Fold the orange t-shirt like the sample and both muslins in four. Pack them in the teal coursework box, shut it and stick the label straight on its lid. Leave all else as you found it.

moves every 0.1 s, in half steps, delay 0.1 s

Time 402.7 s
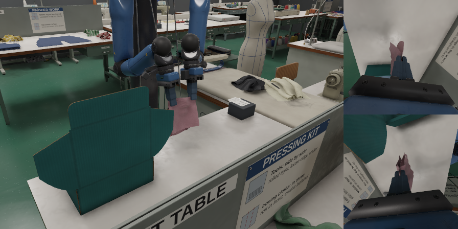C528 R504614485521596482445527579003e445596549 L525614501508596473559473424003e532594587

B499457501
B498453501
B498450501
B498448501
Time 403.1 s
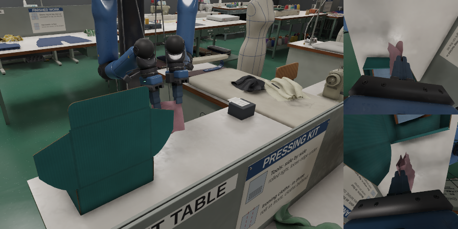C528 R488614475521596482445527579003e429596538 L509614490509596473559473424003e516594576

B498446501
B497446501
B497446501
B498448501
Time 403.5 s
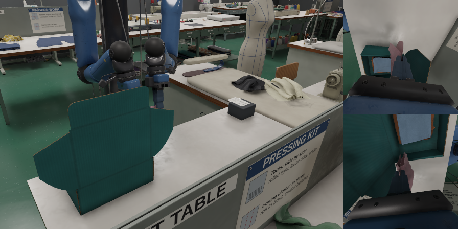C528 R469614461521596482445527579003e410596525 L490614477509596473559473424003e496594564

B498450501
B498453501
B498456501
B498460500
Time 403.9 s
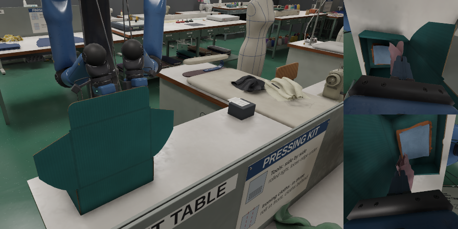C528 R450614449522596482445527579003e391596512 L471614465509596473559473424003e478594551

B498465500
B499471501
B499477501
B499483500
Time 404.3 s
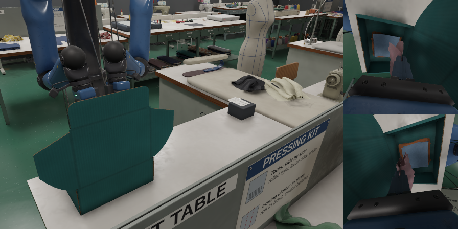C528 R437614440522596482444527579003e378596503 L458614456509596473559473424003e465594542

B500489500
hold
R502498502
hold
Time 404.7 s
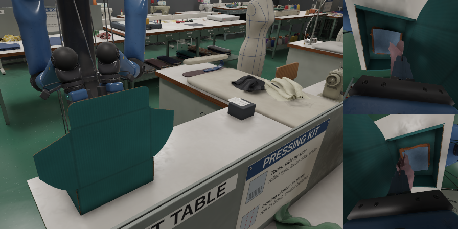C528 R433614437522596482444527579003e374596500 L454614453509596473560473424003e461594539

hold
hold
hold
hold
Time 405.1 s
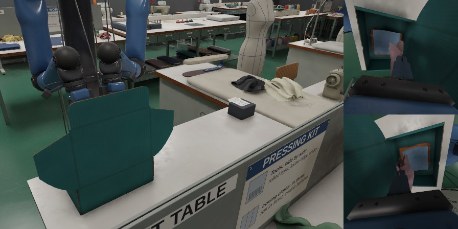C528 R434614437521596482444527579003e374596501 L455614453509596473560473424003e461594540

hold
hold
hold
hold
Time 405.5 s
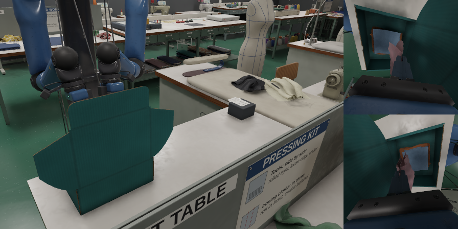C528 R433614437522596482444527579003e374596500 L454614453509596473560473424003e461594540

hold
R512522486493500495500 L514522484493500495500
R529546470487500490500 L529546470489498489500
R534562467484500488500 L532562468486498488500
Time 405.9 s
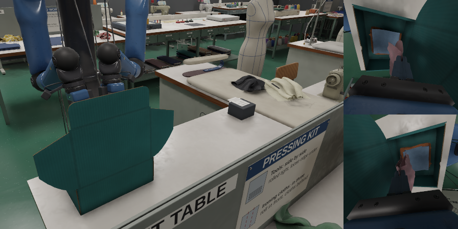C528 R434616436523595480445529578003e374596501 L456616452510595471559471425003e461594540

R532568468484502488500 L532568470484498488500
R529574470484502488500 L531574470484498488500
R527576472484502488500 L525576473485498490500
R518562480 L516562482
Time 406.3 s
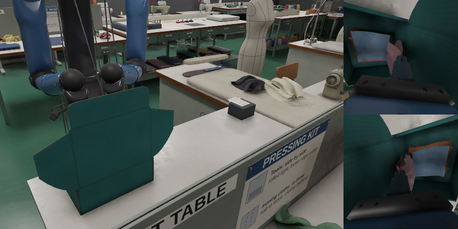C528 R441631429530591470448542575003e371596504 L463631445519590462557458430003e462595544

R507546489 L509548491496500497500
R501534496 L501536496
R497526504 L497528504500500500500
R490518513 L492518515502500502500
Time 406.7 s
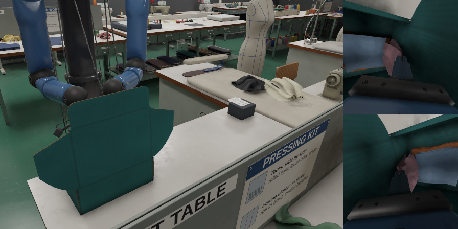C528 R444642426533588466450546573003e370596505 L465642442522588458556453432003e462595546

R485512522502500502500 L485510522502500502500
R481508527502498504500 L481508527502500504500
R479508529504498503500 L479508527504500503500
R479514529504500503500 L477514529504500503500
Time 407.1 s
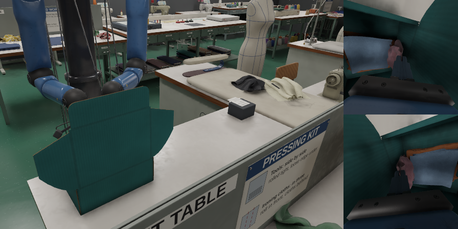C528 R441646430532589468449545573003e367595508 L462645446521589459557455431003e462595549

R477520529504500503500 L478522531504502503500
R476524531506500503500 L478524531506502503500
R476524533506500503500 L476524533507500505500
R478528531507500505500 L478528531507500505500
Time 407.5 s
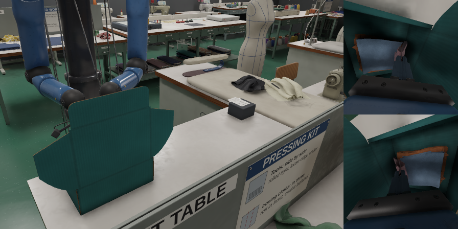C528 R436650437529591471448540575003e363594512 L457650453518591463557459429003e463596553

R479532529509500507500 L479532529509502507500
R481534525509498507500 L479534527509502507500
R481534525509498507500 L481534525509500507500
R483532522511500509500 L483532522511500509500
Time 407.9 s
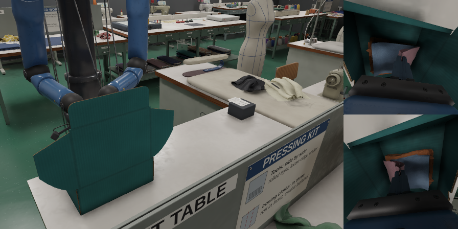C528 R431657443525594477445534577003e361593514 L452656459514594468559466426003e463596555

R485530522513500510500 L486530520513502510500
R486528520515498510500 L486528520516502512500
R486528518515498510500 L486528520516502512500
R486526518518500512500 L486528518516502512500
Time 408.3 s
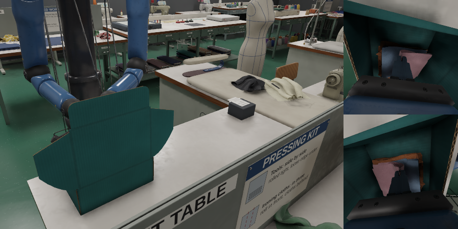C528 R428663448519597486443522579003e362593513 L449663464506597477560478423003e463596554

R486524518518500514500 L488524516516502512500
R491514511 L493512509511502507500
L497502504
hold
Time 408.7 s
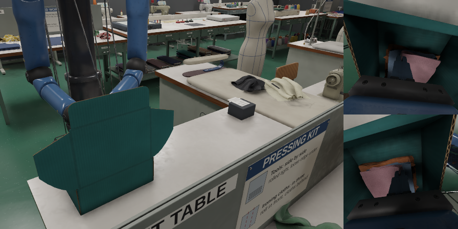C528 R425668451511599497441509580003e365594510 L446668467499599488560491421003e462596551

R500498500
hold
hold
hold
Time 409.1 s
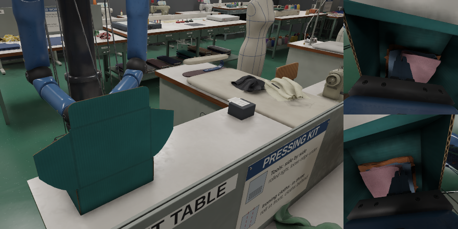C528 R425668451511599497441509580003e365594510 L446668467499599488560491420003e462596551

hold
hold
R499502504502498502500 L499504504502500502500
R497506506504498503500 L495508507502500504500
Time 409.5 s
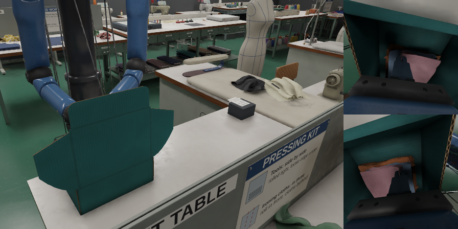C528 R425668451511599497441509580003e365594510 L446668467499599488560491420003e462596551

R495506507 L495506507502500502500
R495502507502500502500 L495502507502500502500
R495500509 L495500507
R493500509 L495500509
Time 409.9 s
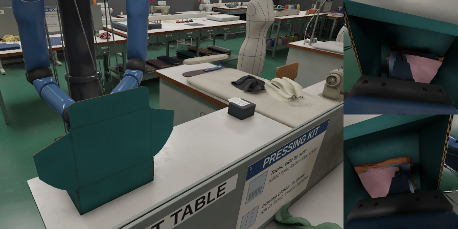C528 R424669453509600499440506580003e365594510 L445669468497599490560493420003e462596551

R493500509 L493500509502500502500
R495500507502500502500 L495500507
L497500504
R500500500
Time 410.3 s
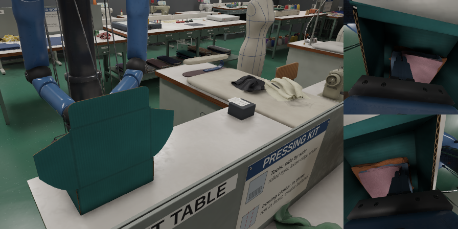C528 R423669454509600500440505580003e364594511 L444669470496599491560495420003e462596552

hold
hold
R500500500500500500510 L500500500500500500504
R500500500500500500507 L500500500500500500507
L500500500502500500500
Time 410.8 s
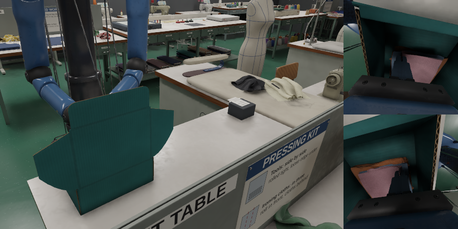C528 R423670454508600500440505580003e364594511 L444670470496599491560495420003e462596552

R500498500502500502510 L500500500502500502510
hold
R498500502 L500498502502500502500
R497498506502500502500 L497498504504502501500
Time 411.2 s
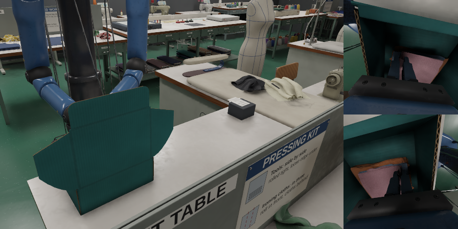C528 R423669454508600501440504580009e365594511 L444670470495600492560496420013e462596552

R495496507504500503500 L495496507504502503500
R495496507507500505500 L493496507504500503500
R493496509507500505500 L495496509504500503500
R491490511509498505500 L493490511509500507500
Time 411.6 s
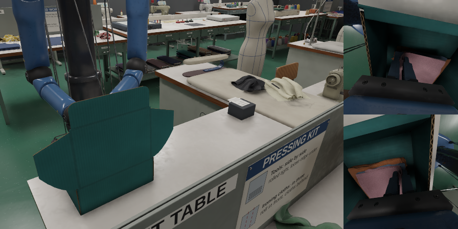C528 R422669456505600504440500580013e365594510 L443669471493600495560500420013e462596551

R492482513509498507500 L490482513511502509500
R493474509509500507500 L491472509509502507500
R495466505507500505500 L497464506507500505500
R498454496502500502500 L504456501502500500500
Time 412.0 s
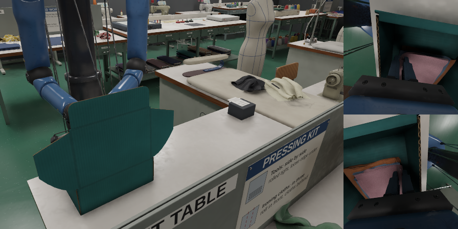C528 R420665458501599511440492580013e366594510 L441665474488599501559508420013e462596551

R499448490496500497500 L510450499496500497500
R498448486493500495500 L514446498493498495500
R498448486493500495500 L516446496493498495500
R502448484491502495500 L517450492491500495500
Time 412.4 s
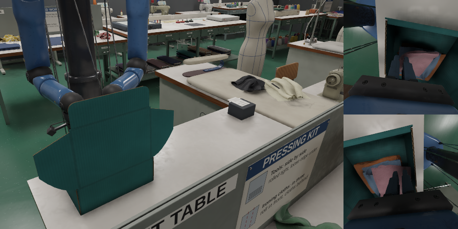C528 R420655456502600509440494580013e365594511 L443655474490599499560506420013e463596553

R505450477491502495500 L519452488491500493500
R507452475491500493500 L520452485491500493500
R509450473491500493500 L522450485491498493500
R508440471491500493500 L528438484491498491500
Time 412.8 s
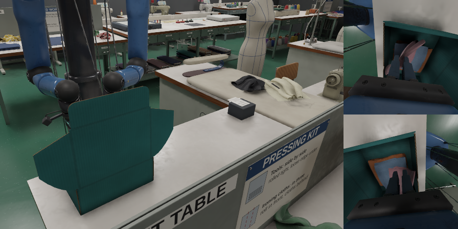C528 R421643452507600502440502580013e365594511 L447644471494600493560498420013e463596554

R506432467491500493500 L531432486491500491500
R503454477493502495500 L519454492
hold
hold
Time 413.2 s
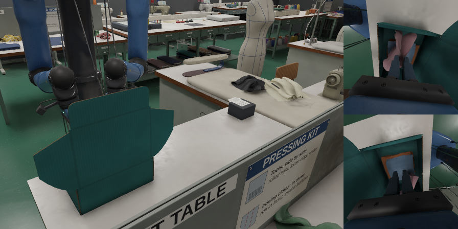C528 R422631446512599496441510580013e368595509 L452631469499599487560490421013e463596552

L500500500
hold
hold
hold
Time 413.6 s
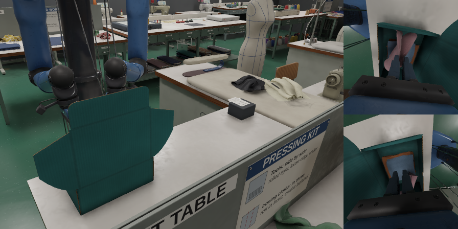C528 R422631446512599496441510580013e368595509 L452631469499599487560490421013e463596552

hold
hold
hold
hold
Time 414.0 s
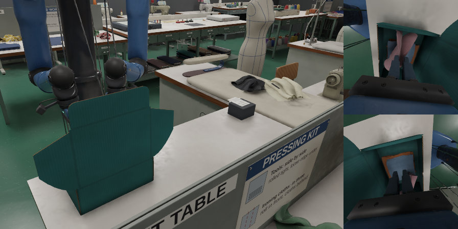C528 R422631446512599496441510580013e368595509 L452631469499599487560490421013e463596552

hold
hold
hold
hold
R503498506509504493517 L500500500498498500494
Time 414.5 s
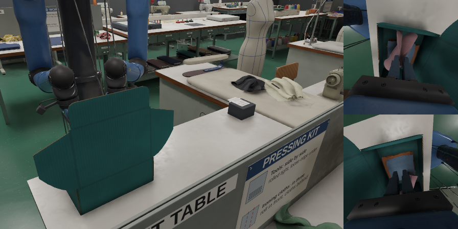C528 R422631446512599496441510580013e368595509 L452631469499599487560490421013e463596552

R504500514516510484529 L500500500498498500494
R506504517518512480500 L500500500500500500494
R508506519517510478540
R508508517517508476537 L500498500500500500495
